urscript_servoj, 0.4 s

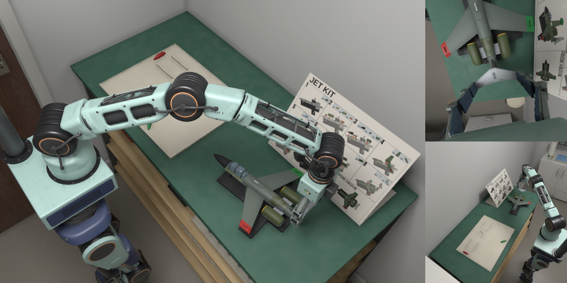R joints 37 63 -23 50 21 70 26, 490 -493 144, 0 -1 -100, 99 14 -1, 103. Torso joints 455. Base. Camera -74 -754 1203, 38 47 -80, 78 -62 0
servoj([0.6520, 1.1072, -0.4028, 0.8668, 0.3702, 1.2161, 0.4577])
rq_move(64)
set_torso([0.455])
set_base([0.000, 0.000, 0.0000])

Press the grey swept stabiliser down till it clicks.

rq_move(51)
